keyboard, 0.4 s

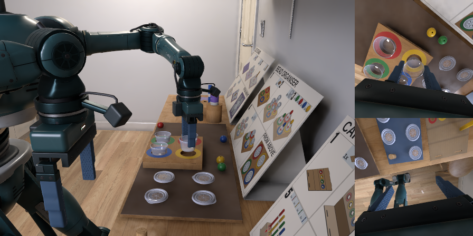R -155 261 407, 1 100 0, -7 1 -100, 110. L 31 356 830, -1 100 0, 25 0 -97, 49. Base. Camera 1240, 0 33 94, 100 0 0

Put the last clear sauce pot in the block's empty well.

L> d1 f9 s1 x1
